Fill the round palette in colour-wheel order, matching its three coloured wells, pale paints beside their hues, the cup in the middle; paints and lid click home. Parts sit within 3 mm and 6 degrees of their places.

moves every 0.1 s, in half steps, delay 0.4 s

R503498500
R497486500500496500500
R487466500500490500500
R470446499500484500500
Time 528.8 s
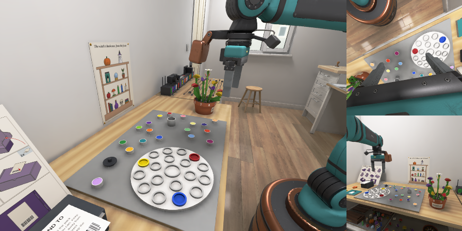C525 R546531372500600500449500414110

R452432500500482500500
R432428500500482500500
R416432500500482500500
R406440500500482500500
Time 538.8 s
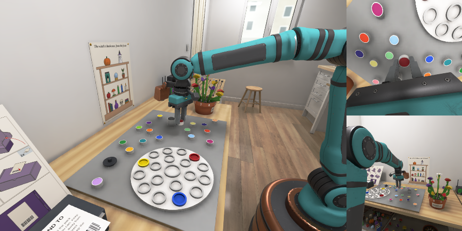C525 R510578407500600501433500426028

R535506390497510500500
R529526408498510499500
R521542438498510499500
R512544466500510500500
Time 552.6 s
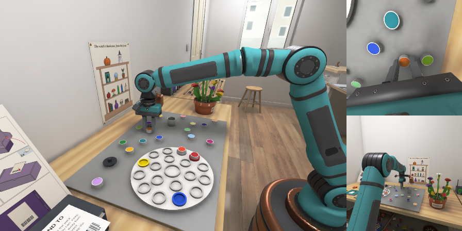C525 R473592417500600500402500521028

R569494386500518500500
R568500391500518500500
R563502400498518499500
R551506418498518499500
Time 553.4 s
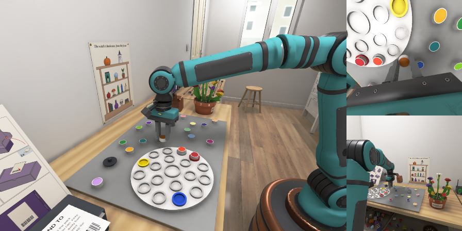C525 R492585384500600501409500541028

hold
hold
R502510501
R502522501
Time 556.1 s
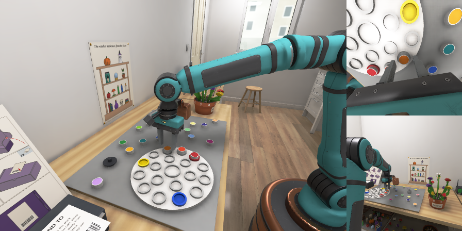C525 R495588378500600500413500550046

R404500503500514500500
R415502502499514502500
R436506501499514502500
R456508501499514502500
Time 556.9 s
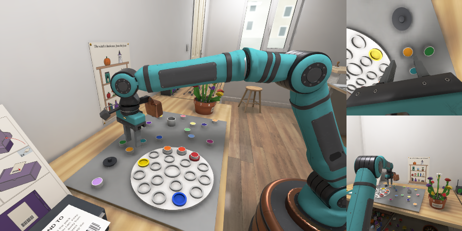C525 R462586378501600500423500564046

R503520500
R503538500
R503544500
R502528501
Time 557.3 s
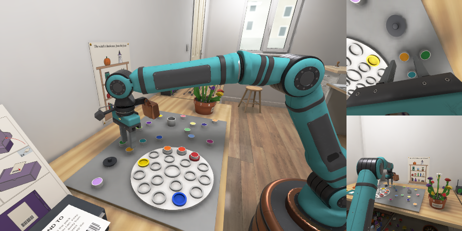C525 R459587378500600500426500567046

R504512501
hold
hold
R502496501
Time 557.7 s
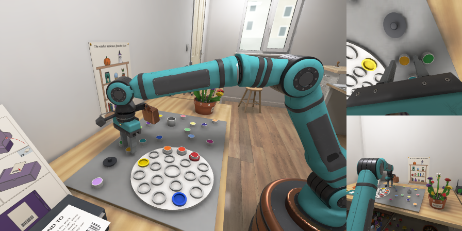C525 R459594378500600500426500567046

hold
R502498501500502500460
R502496501500502500460
R503496500500500500460
hold
R503494500
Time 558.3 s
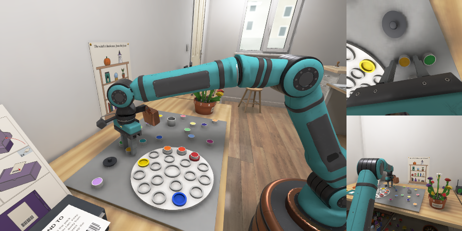C525 R459595378500600500426500567046

R502476501
R506458499502502501500
R525444494502506501500
R550444488500512500500
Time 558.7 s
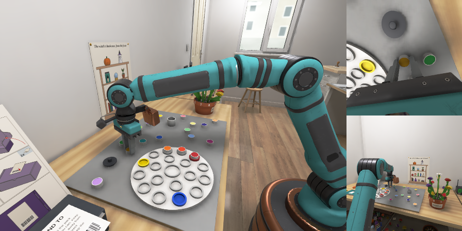C525 R459595378500600500426500567028

R576458481500516500500
R591476478500518500500
R595494476500518500500
R589502478498518499500
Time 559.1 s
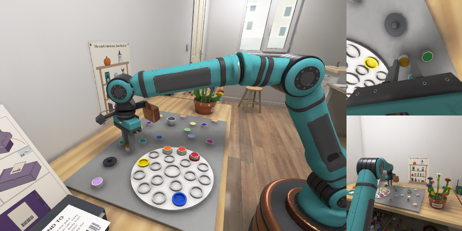C525 R460590378500600500427500568028

R566510483498518499500
R544514489500516500500
R522510494500512500500
hold
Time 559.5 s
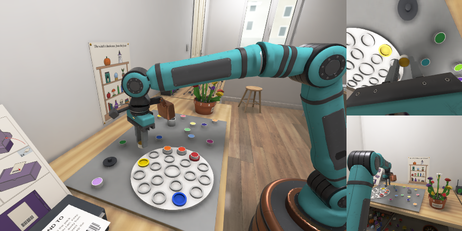C525 R474585374500600501434499576028

hold
hold
R504508501
R503520500
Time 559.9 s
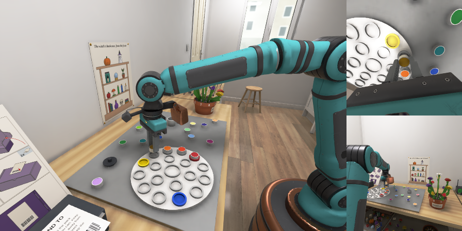C525 R483587372500600500442500582028

R503528500
R502528501
R502530501
R503536500
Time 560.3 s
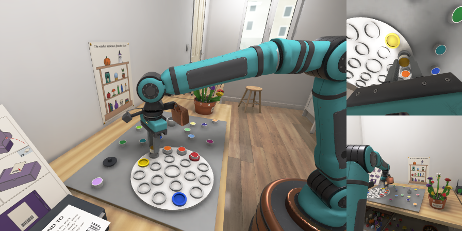C525 R484588372500600500443500582028

R503532500
R503528500
R503516500
R503504500
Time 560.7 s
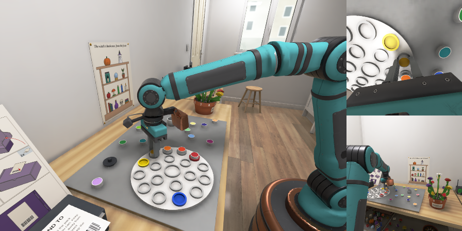C525 R483592372499600500443500582028

R504500501
hold
hold
R503500500500498500518
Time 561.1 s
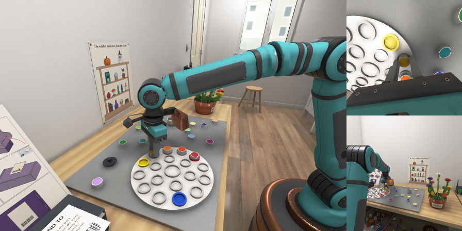C525 R483593372499600500443499582028

R504498498
R503496500
R504490501
R503476502
R502462507
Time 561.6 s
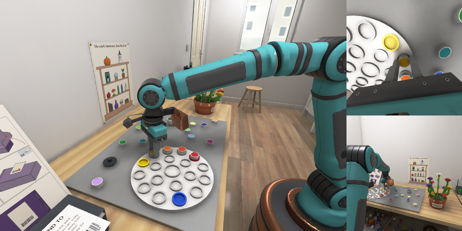C525 R484593372499600500443500582039

R501458534500502500500
R501464567500504500500
R502478598500506500500
R502486611500506500500
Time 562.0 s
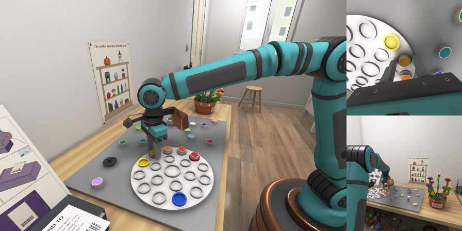C525 R484592372500600500443500582046

R501492618500506500500
R500496620500506500500
R500496622500506500500
R502498621
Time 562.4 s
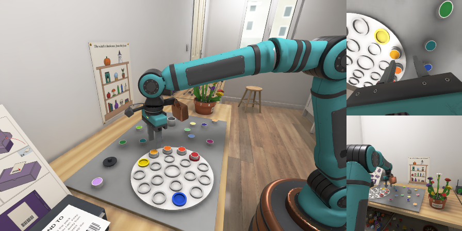C525 R484586382500600500444500583046

R502498621500506500500
R500498620
R500496620503506500500
R502496621503506500500
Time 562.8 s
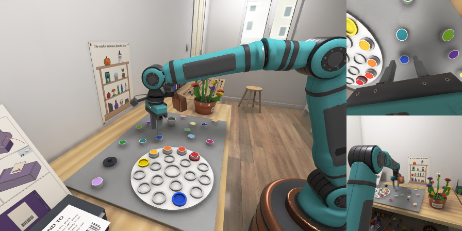C525 R483585403500600500447500585046

R502496621502506501500
R500498620500506500500
R500500610500506500500
R500502597
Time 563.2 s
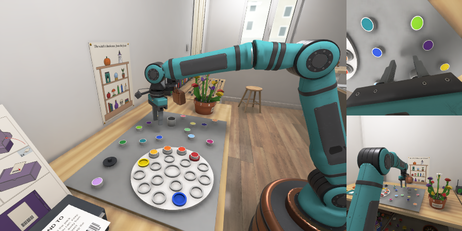C525 R483585425500600499450501586046

R502508575502504501500
R502508552502506501500
R502506527
hold
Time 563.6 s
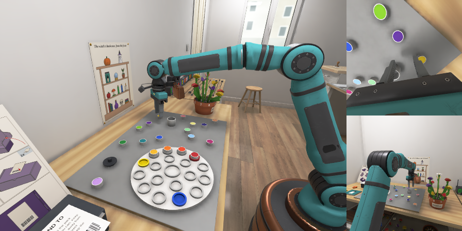C525 R483585446500600499453501588046

hold
hold
R503518502
R503538505
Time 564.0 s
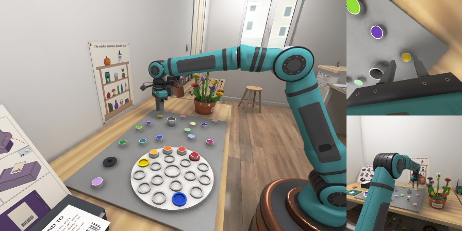C525 R483587457500600500456500590046

R503544505
R502530504
R502512501
hold
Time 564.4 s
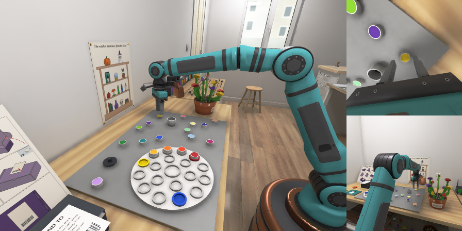C525 R483589457500600500456500590046

R503498500
hold
hold
R503498500500500500460
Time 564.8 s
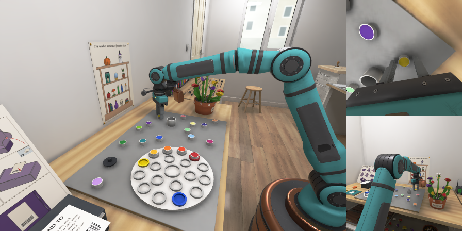C525 R483595458500600500456500590046

R503498500500500500460
R503498500500500500460
R503496500500500500490
R502486501500500500490
R502468501500500500490
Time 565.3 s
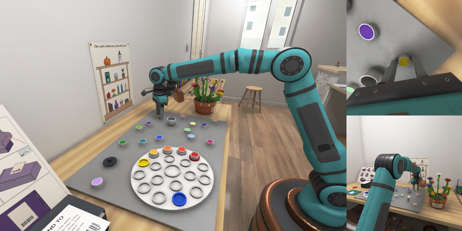C525 R483595458500600500456500590031

R500452484500498500500
R499444456
R498452422500496500500
R495468397500496500500
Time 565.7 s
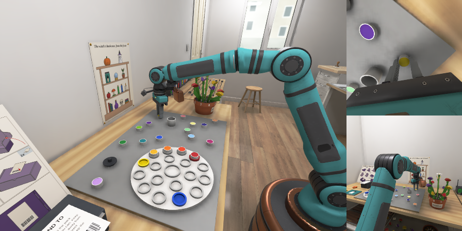C525 R483594458500600500456500590028

R493484383500494500500
R492492377500494500500
R494496375499494502500
R494496375
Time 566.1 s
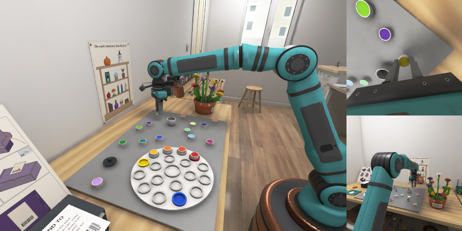C525 R482585449500600500455500589028

R495496377499496502500
R492496377498494499500
R492498377498494499500
R492498377498494499500
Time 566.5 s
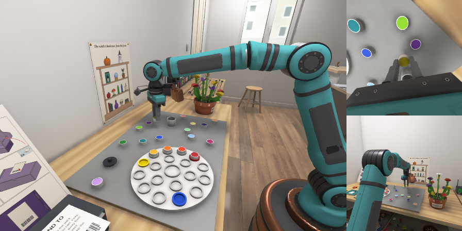C525 R480584427500600501452499587028

R495498377499496502500
R495496377499496502500
R495496377499496502500
R492496377500494500500
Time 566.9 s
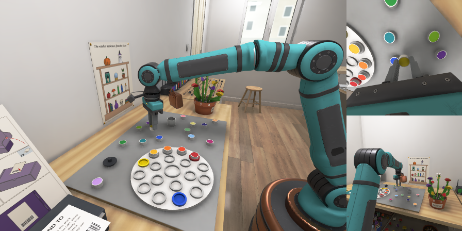C525 R479584405501600501449500586028

R493500383
R494504391498494499500
R496508411497496500500
R498510438497494500500
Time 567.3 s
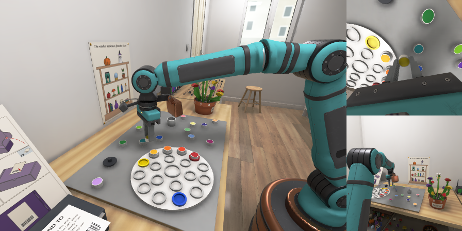C525 R477584382500600501447499585028

R501508463499496502500
R501504483
hold
hold
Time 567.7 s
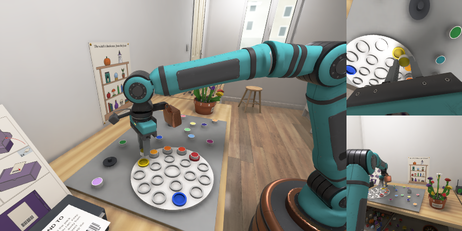C525 R476586363500600501444500583028

hold
R503508502
R503520502
R503528502
R502528501
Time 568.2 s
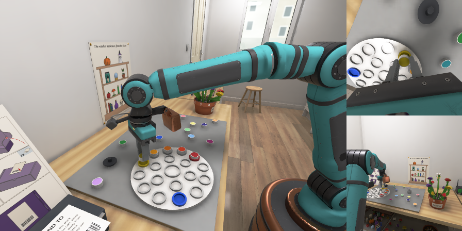C525 R476587360500600500443500582028

R502530501
R503534500
R504532501
R504530501
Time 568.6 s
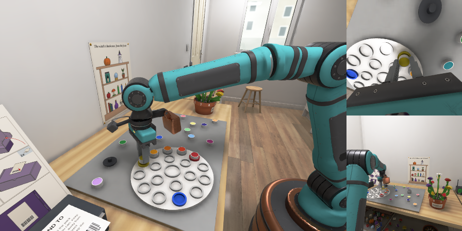C525 R476590360500600500443500582028

R504516501
R504504501
R504500501
hold
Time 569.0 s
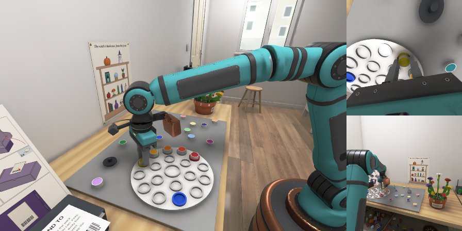C525 R476592360499600500443499582028

hold
R503498500500500497518
hold
hold
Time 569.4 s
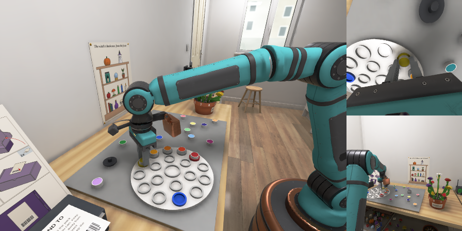C525 R476592360499600500443500582028

R504492501500500500500
R504476501
R502462507
R494458533500498500500
R484464566500494500500
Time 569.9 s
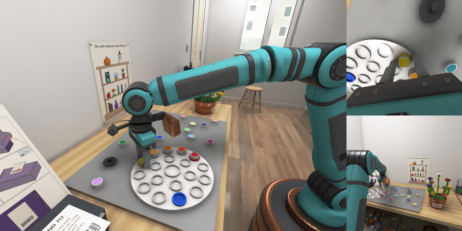C525 R476593360500600500443500582046

R477478597500492500500
R474488611
R473494616500494500500
R471496617500494500500
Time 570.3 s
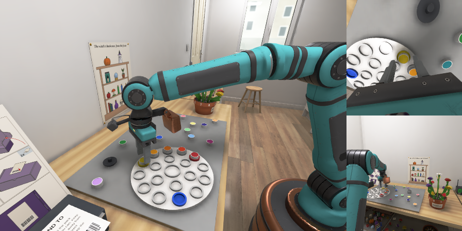C525 R475588362500600500443500582046

R471496617502492501500
R471496617502494501500
R473498616502494501500
R473498616500494500500
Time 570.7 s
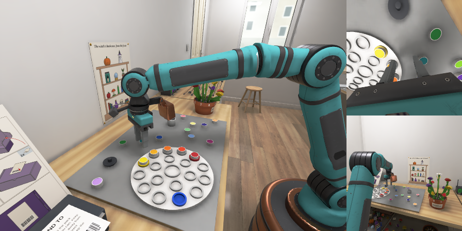C525 R471585380500600500439500580046

R475500610500492500500
R477502597
R483506573502494501500
R490508551502494501500
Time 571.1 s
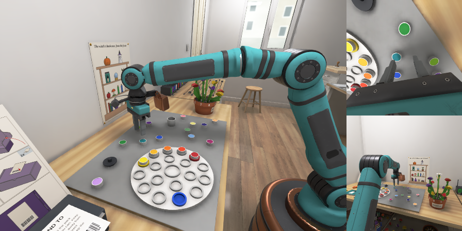C525 R465585401500600500436500577046

R496504528
hold
hold
R503498500
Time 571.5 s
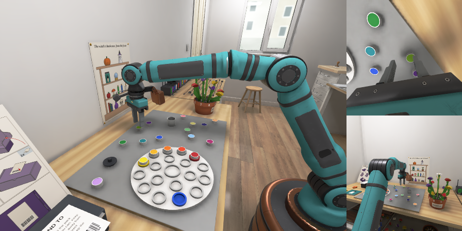C525 R460586419501600500433501574046

hold
R503500500
R502518501
R503536502
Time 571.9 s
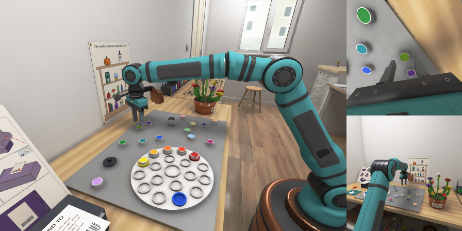C525 R460587423500600500431500573046

R503542502
R503530502
R502512501
hold
